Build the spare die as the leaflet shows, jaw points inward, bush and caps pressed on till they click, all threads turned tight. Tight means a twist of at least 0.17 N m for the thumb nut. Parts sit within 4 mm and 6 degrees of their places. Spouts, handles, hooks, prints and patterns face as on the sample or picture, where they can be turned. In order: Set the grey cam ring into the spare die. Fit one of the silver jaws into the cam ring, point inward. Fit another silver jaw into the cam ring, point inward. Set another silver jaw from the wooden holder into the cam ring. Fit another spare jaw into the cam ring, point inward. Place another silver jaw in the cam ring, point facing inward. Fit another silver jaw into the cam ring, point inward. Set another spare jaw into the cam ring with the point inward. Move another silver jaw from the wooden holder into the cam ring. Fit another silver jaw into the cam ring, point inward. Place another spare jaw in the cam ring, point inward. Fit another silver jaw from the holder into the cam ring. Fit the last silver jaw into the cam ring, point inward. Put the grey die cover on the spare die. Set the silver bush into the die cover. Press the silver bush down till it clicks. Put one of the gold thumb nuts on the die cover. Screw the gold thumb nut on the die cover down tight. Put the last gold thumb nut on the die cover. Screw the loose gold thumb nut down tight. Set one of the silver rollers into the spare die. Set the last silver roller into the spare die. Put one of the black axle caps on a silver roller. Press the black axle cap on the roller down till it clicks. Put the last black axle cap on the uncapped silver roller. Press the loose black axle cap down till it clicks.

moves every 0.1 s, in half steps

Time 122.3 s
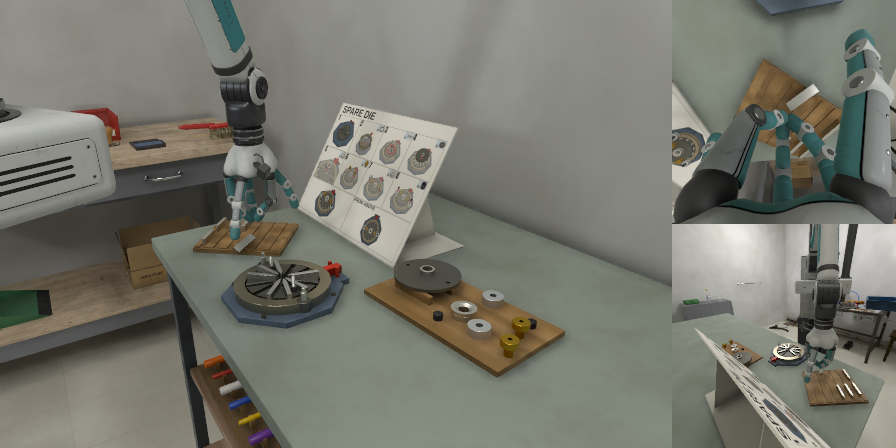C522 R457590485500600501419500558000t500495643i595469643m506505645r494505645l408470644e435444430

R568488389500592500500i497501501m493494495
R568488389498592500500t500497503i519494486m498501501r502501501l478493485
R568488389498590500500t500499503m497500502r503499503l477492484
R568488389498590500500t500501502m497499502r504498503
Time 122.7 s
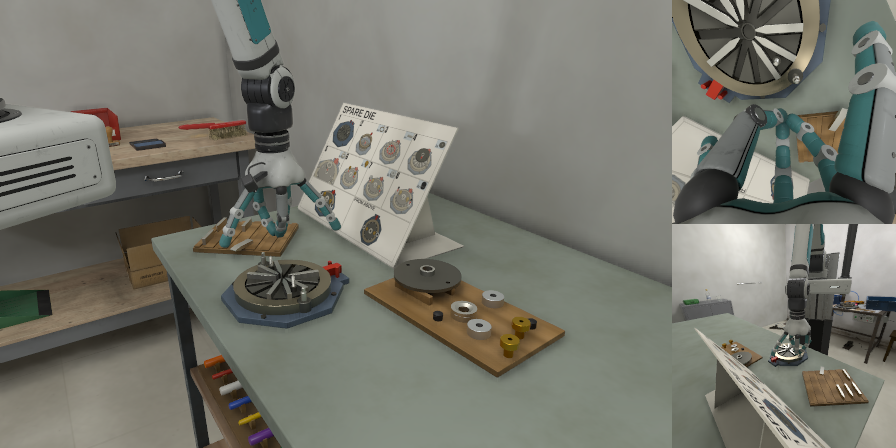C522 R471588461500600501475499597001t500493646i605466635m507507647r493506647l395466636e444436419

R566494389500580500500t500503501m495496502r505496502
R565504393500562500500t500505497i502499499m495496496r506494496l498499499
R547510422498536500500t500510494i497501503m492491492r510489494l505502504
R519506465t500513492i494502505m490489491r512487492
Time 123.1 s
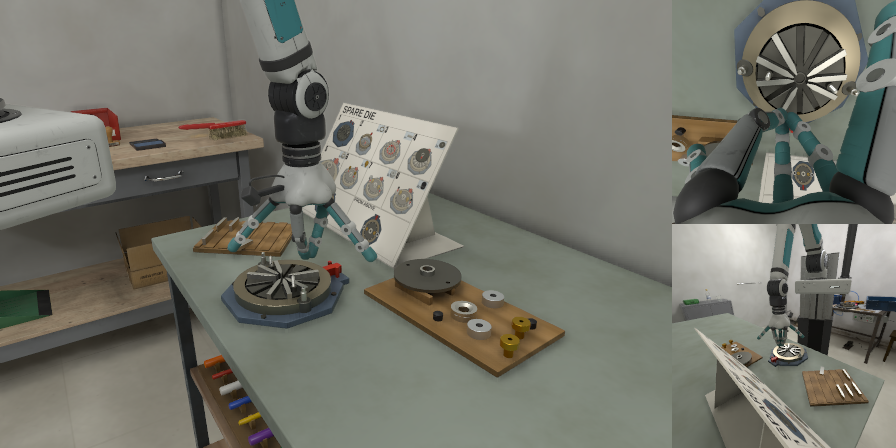C522 R483588441500600501520499598000t500494647i612464629m506505649r494504650l387463629e454434409

Rt500506497i494502505m494495497r507494496l508503507
Rt500503499i494502505m495496499r506495497l504501503
R500498498500500500500t500501499m496499499r504498498
Rt500484506i499500501m505511504r494513505l496499497
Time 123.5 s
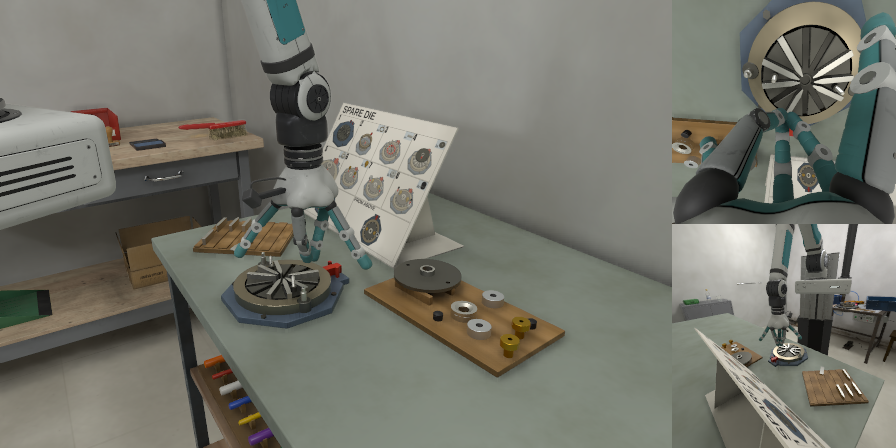C522 R484589439500600500522500597000t500494647i605466636m506505649r494505651l399467639e454434409

Rt500457508i504499497m526539507r474540507l495499496
Rt500431504i507497494m538556502r460558501l490497491
Rt500435496i507497493m537552497r460556493l494498495
Rt500461494i505498495r472539489l492497493
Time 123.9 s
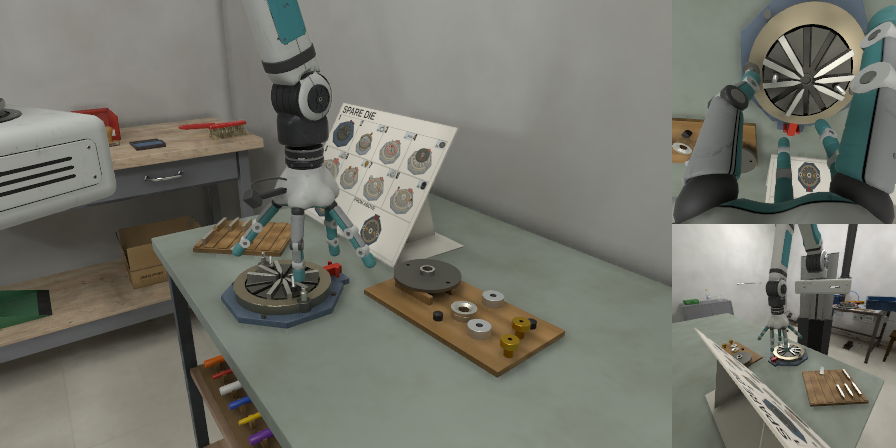C522 R484589439500600500522500597114t500431654i610464632m537552655r463551657l392465633e454434409

Rt500479494r486520492
Rt500489495m508512494r493511494
Rt500493497m506508496r495508495
R494498503t500501499m503504497r497504495
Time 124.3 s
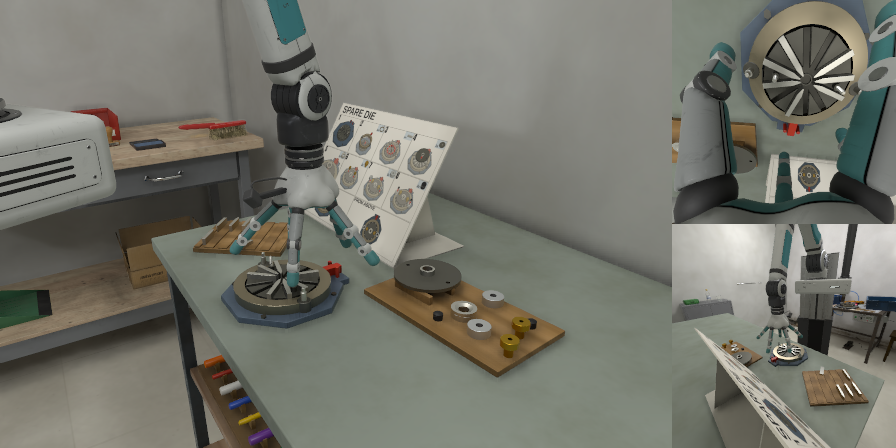C522 R484589439500600500522500597157t500410647i612463629m551570648r452567651l387463629e454434409

R483498517500496500500t500507500m498497499r499500496
R473496530500490500500t500510500m495493499r503496496
R469496538500482500500t500511499m494492499r503495497
R467498539502474500500t500510499m494492499r504495498
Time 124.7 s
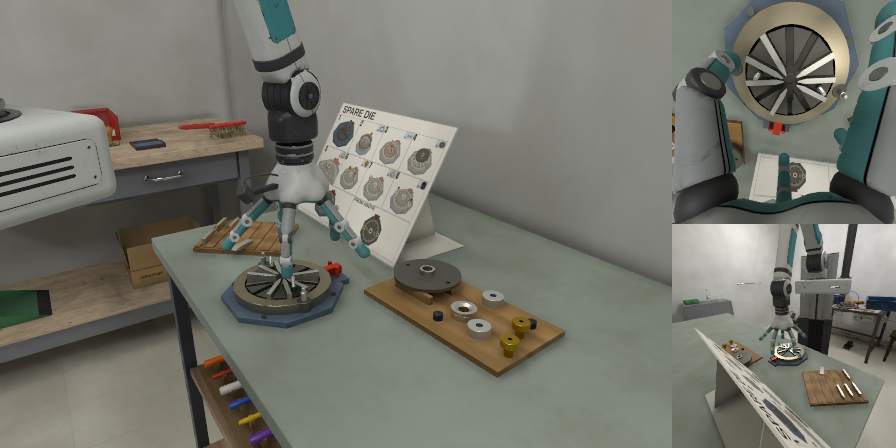C522 R480589445500600500515500599144t500420647i612463629m547565647r453565647l387463629e451434412

R465498539502466500500t500508500m494492500r505494499
R464498541500460500500t500506500m494491500r506492500
R464498541500458500500t500505500m493491500r506491500
R464498541500458500500t500506500m493490500r506491500
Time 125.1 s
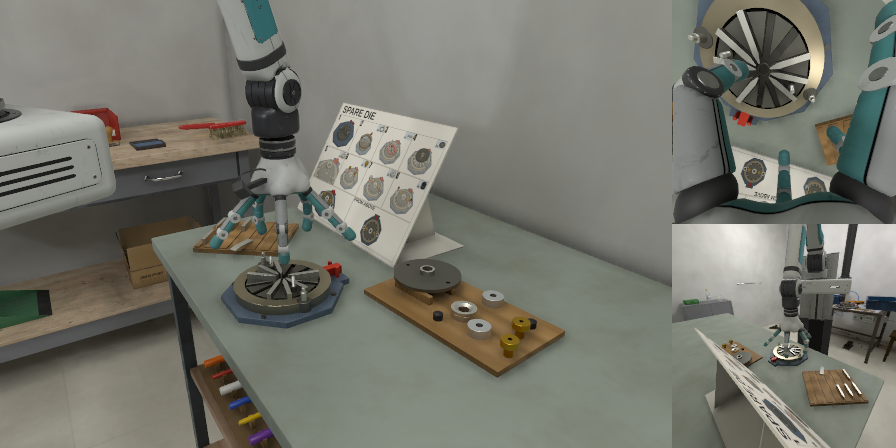C522 R472589454500600500486500599123t500429647i612463629m540555647r459556647l387463629e445435417

R465498539502458500500t500507500m493490500r507491500
R465498539502458500500t500507500m493490500r507491500
R467498539500458500500t500508500m493490500r507490500
R466498541500458500500t500508500m493490500r507490500
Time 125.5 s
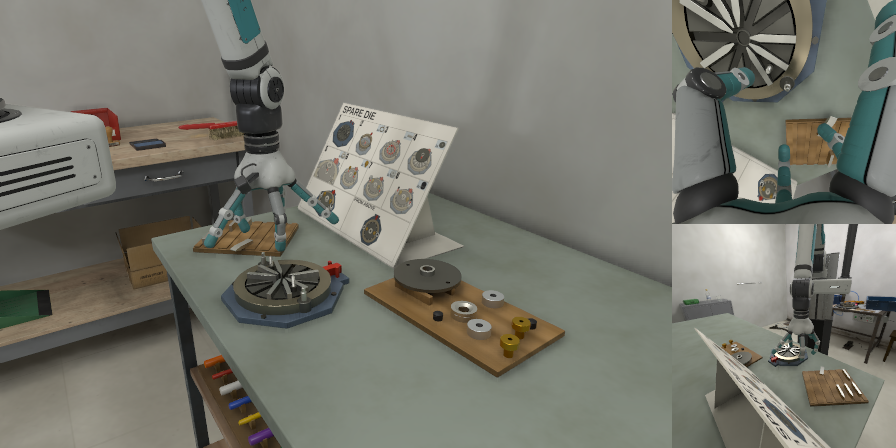C522 R464588464500600500456500590099t500437647i612463629m532543647r467546647l387463629e440436421

R467500539500458500500t500508500m493490497r507490500
R467498539500458500500t500508500m493490493r507490496
R465498539502458502500t500509500m493491490r507490492
R466498541502460502500t500510500m494492489r507491489
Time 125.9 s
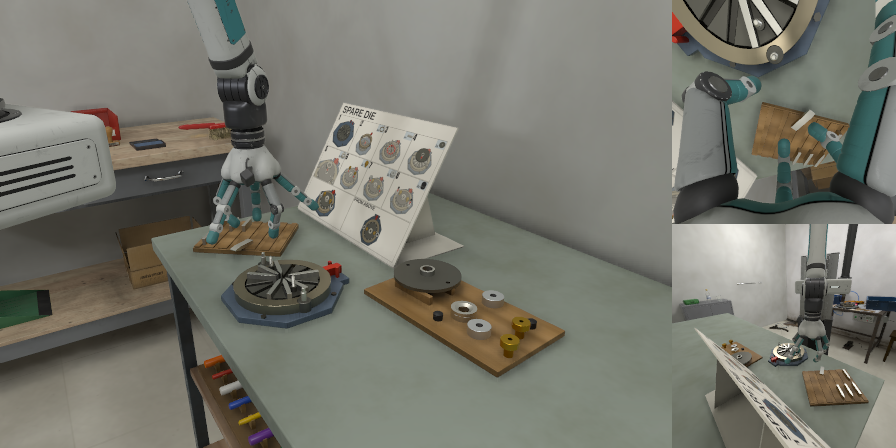C522 R457589473500600500430500571072t500447647i612463629m523531640r476533643l387463629e435438426

R467498539500466500500t500511497m494492492r506492489
R467498537500474500500t500511493m494492496r506492493
R469498536502484500500t500511490m493491498r506491496
R476498526502492500500t500511489m497495499r506491499
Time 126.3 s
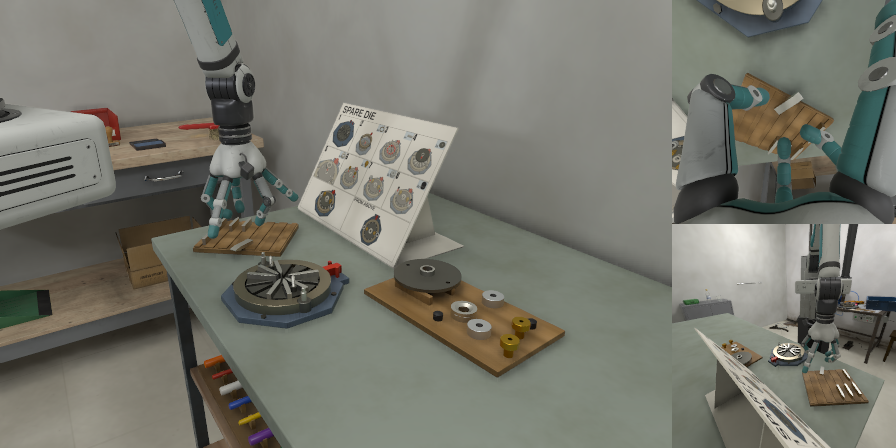C522 R450589481500600500417500556050t500460642i612463629m517523633r482525633l387463629e431440429

R489498513t500510493m497495500r503496500
Rt500510496m498497500r503496500
Rt500508499
R500498496500500500500t500507499
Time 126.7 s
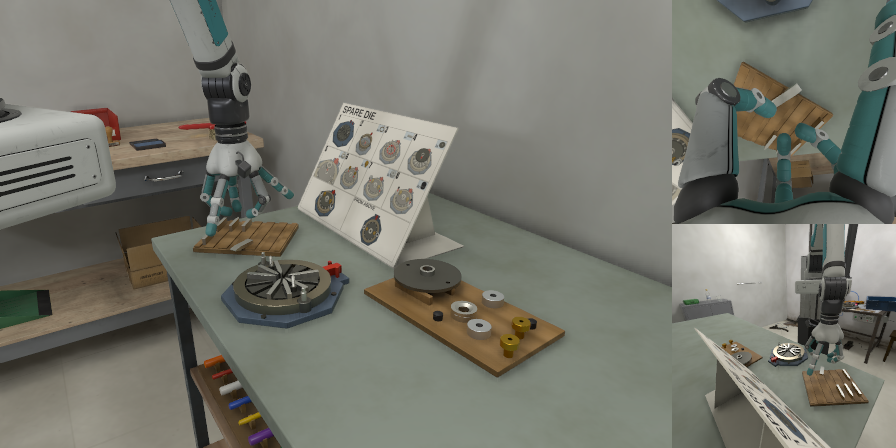C522 R448589484500600500416500554032t500472633i612463629m513517633r487518633l387463629e430441430

Rt500505500
Rt500502499m499499499r501499499
Rm499500500r500499500
Rt500501500m500501500r500500501
Rt500502500m500500501r500500501
hold
